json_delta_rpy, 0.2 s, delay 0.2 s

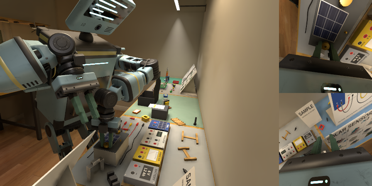R 450 -292 312, 56 -4 -83, -5 -100 1, 27. L 346 -128 93, -1 1 -100, 91 41 0, 24. Base. Camera 780 -551 505, -53 80 -29, 83 56 5

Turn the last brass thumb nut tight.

{"left": {"position": {"x": 0.0, "y": 0.0, "z": -1.0}, "rotation": {"roll": 0.0, "pitch": 0.0, "yaw": -3.8}, "grip": 0.00}}
